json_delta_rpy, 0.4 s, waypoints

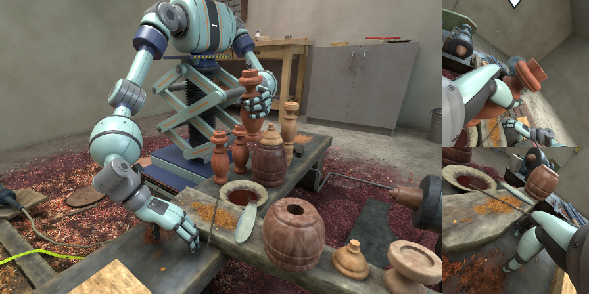R 434 -567 303, -4 11 -99, 90 43 1, 88, tips 15 -5 125, 22 98 125, 4 98 125, -12 99 122. L 475 -321 605, -13 -97 -19, -99 13 2, 9, tips 17 -35 125, 21 -61 125, 5 -56 120, -15 -75 123. Camera 796 -819 722, -58 72 -38, 78 62 -3

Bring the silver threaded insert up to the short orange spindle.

{"right": {"position": {"x": -1.6, "y": -0.6, "z": -2.1}, "rotation": {"roll": -0.3, "pitch": 0.0, "yaw": 0.0}, "grip": 0.91, "index": {"index_x": -0.7, "index_y": -0.6, "index_z": 0.0}, "middle": {"middle_x": 0.2, "middle_y": 0.3, "middle_z": -0.1}, "ring": {"ring_x": 0.1, "ring_y": 0.3, "ring_z": -0.6}}, "left": {"position": {"x": 0.0, "y": 0.0, "z": 0.6}, "rotation": {"roll": 0.3, "pitch": -0.1, "yaw": 0.0}, "grip": 0.01, "thumb": {"thumb_x": -3.3, "thumb_y": -23.3, "thumb_z": -7.7}, "index": {"index_x": 0.3, "index_y": 4.5, "index_z": -1.0}, "middle": {"middle_x": -0.1, "middle_y": 5.0, "middle_z": -2.6}, "ring": {"ring_x": 0.9, "ring_y": 7.4, "ring_z": -0.6}}}
